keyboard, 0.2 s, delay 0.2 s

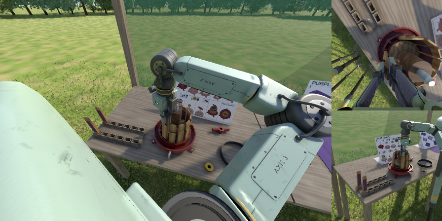R -2 373 332, 0 100 0, 70 0 72, 7. Base. Camera 1352, 0 69 72, 100 0 0

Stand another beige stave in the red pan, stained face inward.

> f16 x7
